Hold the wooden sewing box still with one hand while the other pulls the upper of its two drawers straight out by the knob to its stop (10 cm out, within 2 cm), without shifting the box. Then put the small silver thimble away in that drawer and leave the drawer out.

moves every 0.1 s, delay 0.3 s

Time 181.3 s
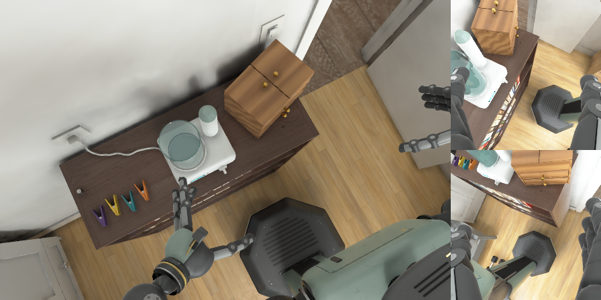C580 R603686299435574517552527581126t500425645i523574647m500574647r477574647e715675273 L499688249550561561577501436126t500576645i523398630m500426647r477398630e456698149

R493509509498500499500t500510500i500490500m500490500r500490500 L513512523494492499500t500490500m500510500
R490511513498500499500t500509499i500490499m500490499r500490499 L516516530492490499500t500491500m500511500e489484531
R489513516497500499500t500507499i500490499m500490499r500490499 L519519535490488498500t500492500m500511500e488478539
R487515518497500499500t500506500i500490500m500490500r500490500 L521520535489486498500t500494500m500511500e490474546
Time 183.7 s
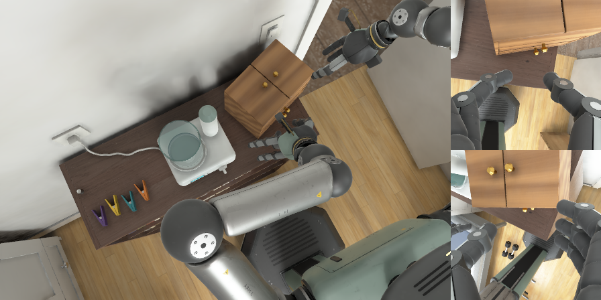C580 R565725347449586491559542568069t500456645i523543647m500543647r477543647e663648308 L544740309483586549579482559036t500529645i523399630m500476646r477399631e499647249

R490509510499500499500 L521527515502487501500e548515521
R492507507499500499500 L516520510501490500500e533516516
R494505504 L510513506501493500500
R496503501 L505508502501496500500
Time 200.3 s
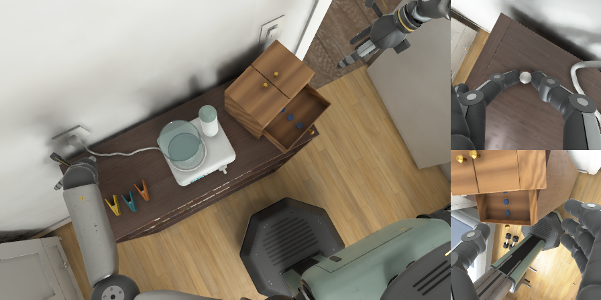C580 R585724353452587487562544565085t500448645i523550647m500550647r477550647e675651304 L390780284464591519560507580010t500514645i523413641m500486646r477422645e447692205

L532456498500501501500
L533457497
L533457497500501500500
L533459498e505479495
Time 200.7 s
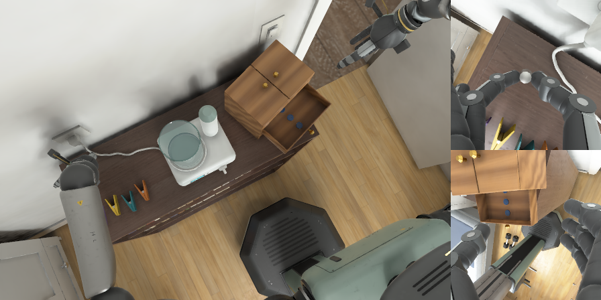C580 R585724353452587487562544565085t500448645i523550647m500550647r477550647e675651304 L397764283463591520560507580010t500514645i523417643m500486646r477423645e447686201

L535459498500501500500e508472498
L537460499e511467499
L541463499499501500500e515463500
L543466500499501500500e518460501
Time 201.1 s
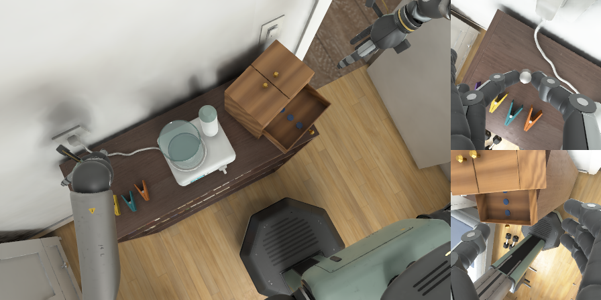C580 R585724353452587487562544565085t500448645i523550647m500550647r477550647e675651304 L413743282463590521561507579010t500514645i523418644m500486646r477423645e450675195

L545470501e520461502
L547474501500501499500e520466504
L549478502499502499500e521469505
L550481502e521472509
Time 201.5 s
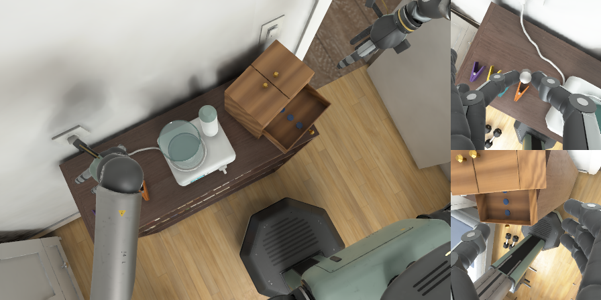C580 R585724353452587487562544565085t500448645i523550647m500550647r477550647e675651304 L430727282462590521561508579010t500514645i523418644m500486646r477423645e457658195

L552484503e521475511
L553488504500501500500e525473512
L554491505e526474514
L554494505499501500500e524480517
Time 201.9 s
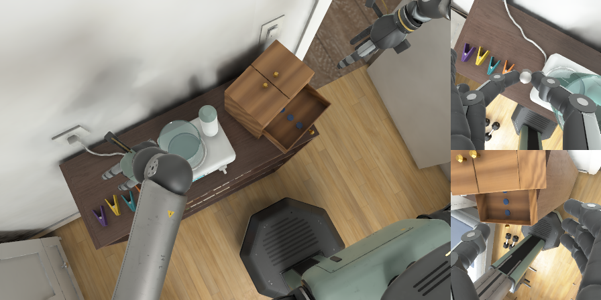C580 R585724353452587487562544565085t500448645i523550647m500550647r477550647e675651304 L449718283462590521562508578010t500514645i523418644m500486646r477423645e464649197

L554497505e522485520
L554500506e520489524
L552502508500501500500e520492527
L552505510500502500500e523492529
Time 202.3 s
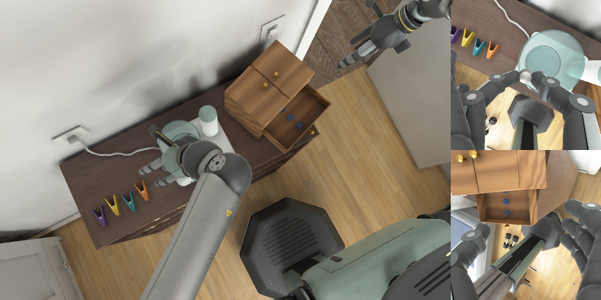C580 R585724353452587487562544565085t500448645i523550647m500550647r477550647e675651304 L472713286462590521563509577010t500514645i523418644m500486646r477423645e475638203

L552509513e527493532
L551512515499501499500e529495533
L549514517499502499500
L548517518500502499500
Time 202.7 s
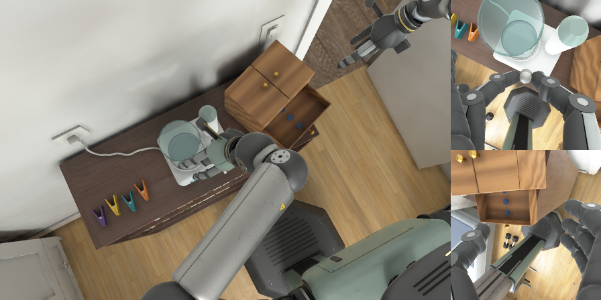C580 R585724353452587487562544565085t500448645i523550647m500550647r477550647e675651304 L496714290461590521564510576010t500514645i523418644m500486646r477423645e485633215

L545519519501502499500
L543521520501503498500
L542523522500503498500
L541525523500503499500e534512531
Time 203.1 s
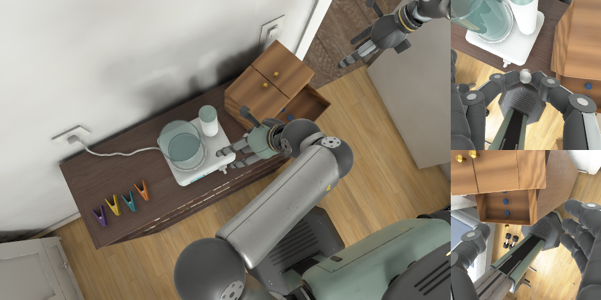C580 R585724353452587487562544565085t500448645i523550647m500550647r477550647e675651304 L517720298462590521565510575010t500514645i523418644m500486646r477423645e498633231

L539526524501503499500e534514529
L538527525501503499500e532518528
L536529525501503498500e531521527
L534529525
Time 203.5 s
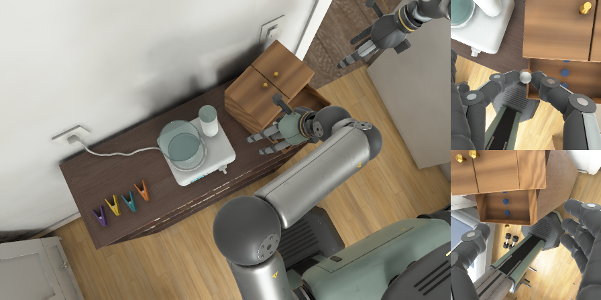C580 R585724353452587487562544565085t500448645i523550647m500550647r477550647e675651304 L538731310464590523569509572010t500514645i523418644m500486646r477423645e516639248

L529526523501502499500
L524523520e521524519
L516517514501502499500e509523516
L509511508e501519512
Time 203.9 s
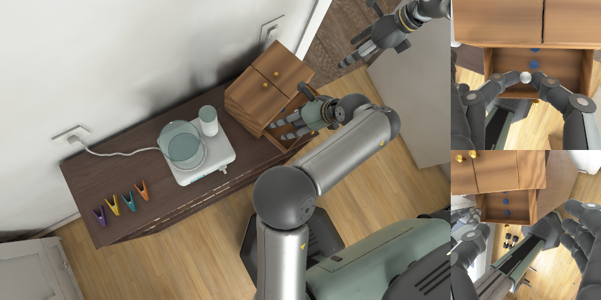C580 R585724353452587487562544565085t500448645i523550647m500550647r477550647e675651304 L554743322466591525571508570010t500514645i523418644m500486646r477423645e530649259

L504505503e499511507
hold
hold
hold
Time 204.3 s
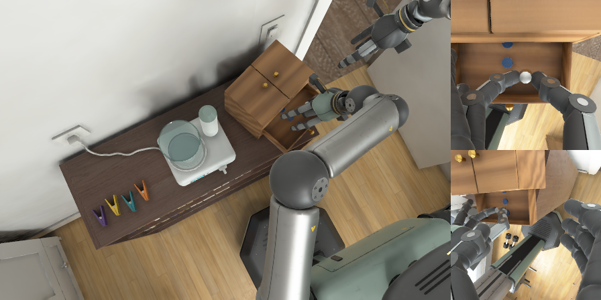C580 R585724353452587487562544565085t500448645i523550647m500550647r477550647e675651304 L561750328468591526573507568010t500514645i523418644m500486646r477423645e533657265

hold
hold
L498500498
L498500497
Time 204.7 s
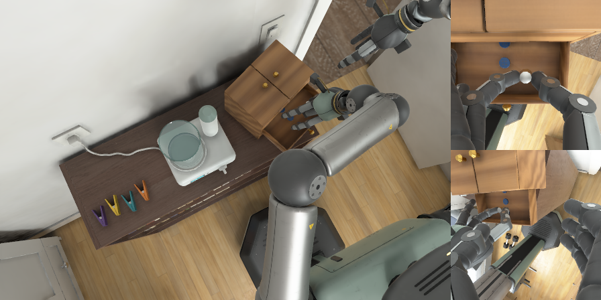C580 R585724353452587487562544565085t500448645i523550647m500550647r477550647e675651304 L561750328468591526573507568010t500514645i523418644m500486646r477423645e533657265

hold
L499501498
hold
hold
L499505498
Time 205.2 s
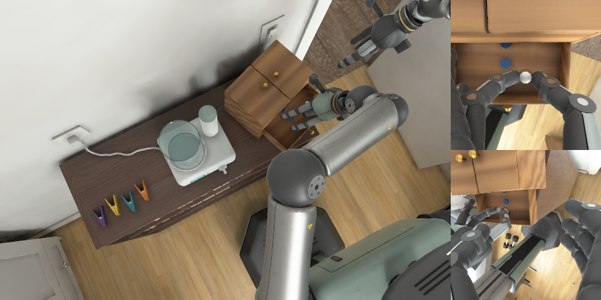C580 R585724353452587487562544565085t500448645i523550647m500550647r477550647e675651304 L560750328468591526573507568010t500514645i523418644m500486646r477423645e532657265

L499512498
L498520499
L498525499
L498526499
L498522498
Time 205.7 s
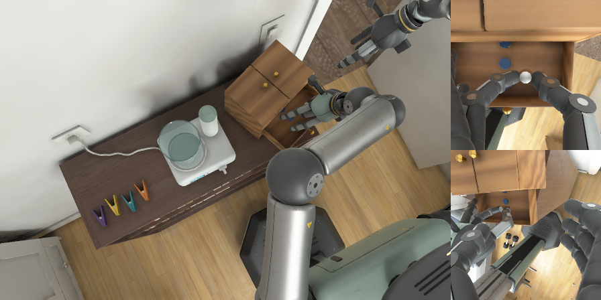C580 R585724353452587487562544565085t500448645i523550647m500550647r477550647e675651304 L560753328468591526573507568010t500514645i523418644m500486646r477423645e532658266

L499516498
L500512498
L499510498
L499508498
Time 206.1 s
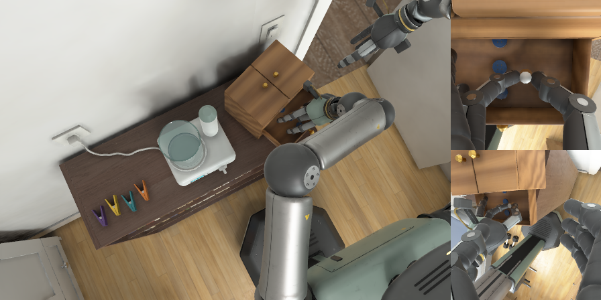C580 R585724353452587487562544565085t500448645i523550647m500550647r477550647e675651304 L559764328467591526573507568010t500514645i523418644m500486646r477423645e532664269

hold
hold
L500503499t500495498m500507498
Lt500498499m500502499
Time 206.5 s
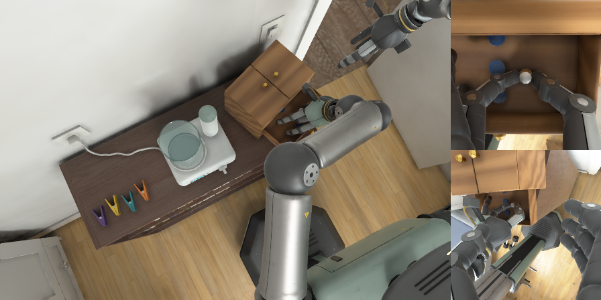C580 R585724353452587487562544565085t500448645i523550647m500550647r477550647e675651304 L559767328467591526573507568010t500514645i523418644m500486646r477423645e532666270

Lt500501500m500500501
Lm500500499
Lt500502500m500500499
Lt500503500m500500499
Lt500506501i500499499m500498500r500498499
Lt500508501m500497500
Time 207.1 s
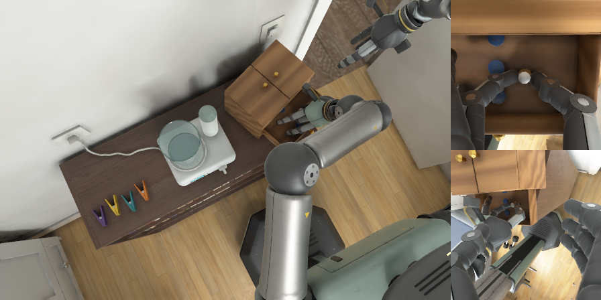C580 R585724353452587487562544565085t500448645i523550647m500550647r477550647e675651304 L559767329467591526573507568012t500514644i523418644m500484647r477422645e532666270

Lt500509502m500497500
Lt500509502m500499500
L500501498t500509502i500497499r500497499
L501496498t500510502i500489494m500499500r500489494
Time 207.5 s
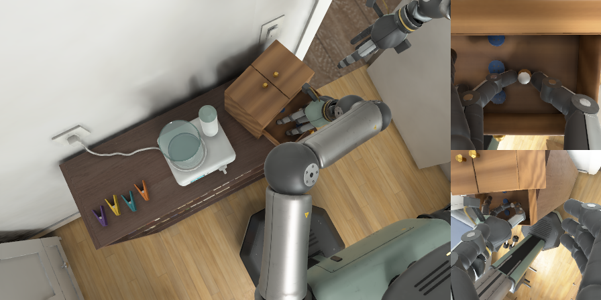C580 R585724353452587487562544565085t500448645i523550647m500550647r477550647e675651304 L559767328467591526573507568016t500516644i523418643m500482646r477421644e532667270

L501490498t500510501i500487491r500486492
L501481498t500503500i500491493r500487492
L501472496t500499499m500497500r500489493
L501464492t500501499i500495496m500494500r500491493
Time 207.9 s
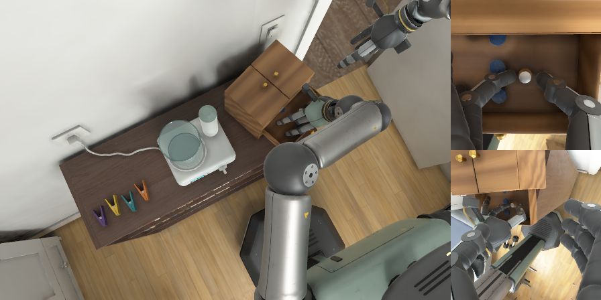C580 R585724353452587487562544565085t500448645i523550647m500550647r477550647e675651304 L559766328468591526573507568025t500523645i523413641m500481646r477417642e532666270

L500461487t500505500i500494495m500491500r500493495e500470482
L499461481t500509500m500489500e501464477
L499464476t500510500m500490500r500497497e500465474
L499470477t500507500i500495496m500493500e499470476
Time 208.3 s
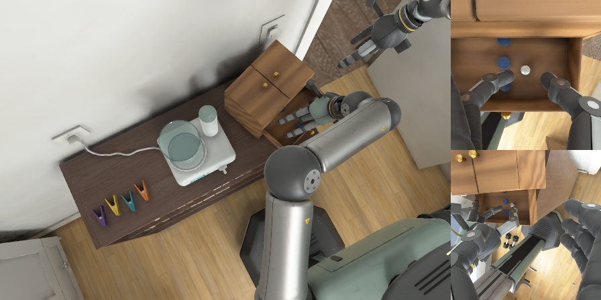C580 R585724353452587487562544565085t500448645i523550647m500550647r477550647e675651304 L560755327468591526573507568031t500526645i523408638m500478646r477401632e531659266

L499476480499500500500e498478481
L498484486i500490491e497487488
L498490491i500491492
L499495495
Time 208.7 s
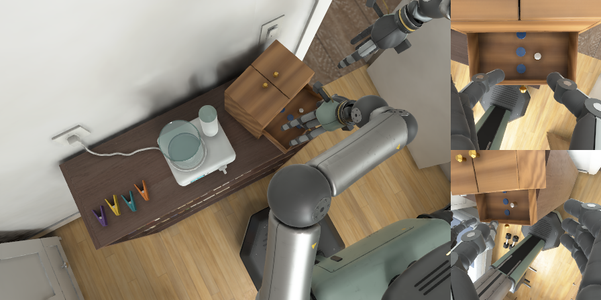C580 R585724353452587487562544565085t500448645i523550647m500550647r477550647e675651304 L560739318468591526573506568051t500535645i523406637m500466647r477398630e531644256

Li500496496
Li500496496
hold
Li500496496
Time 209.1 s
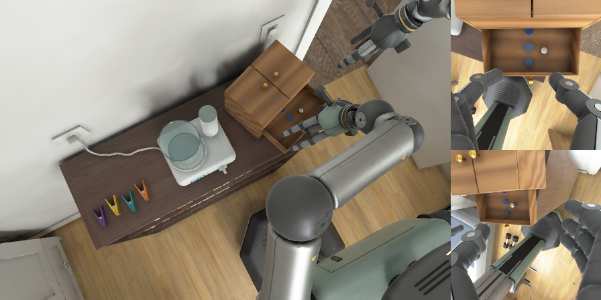C580 R585724353452587487562544565085t500448645i523550647m500550647r477550647e675651304 L560734314468591525573507568054t500537645i523400632m500465647r477398629e530640252

hold
hold
hold
hold
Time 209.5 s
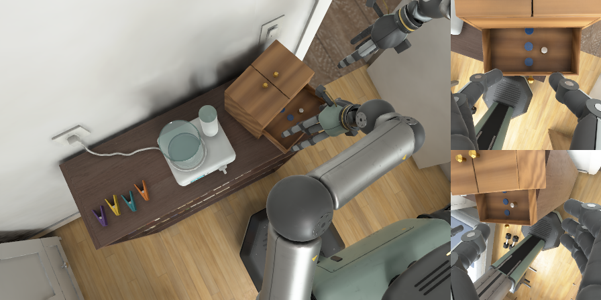C580 R585724353452587487562544565085t500448645i523550647m500550647r477550647e675651304 L560734314468591525573507568054t500537645i523400632m500465647r477398629e530640252

hold
hold
hold
hold
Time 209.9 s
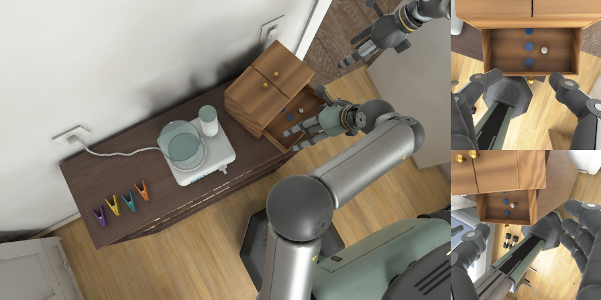C580 R585724353452587487562544565085t500448645i523550647m500550647r477550647e675651304 L560734314468591525573507568054t500537645i523401632m500465647r477398629e530640252

done
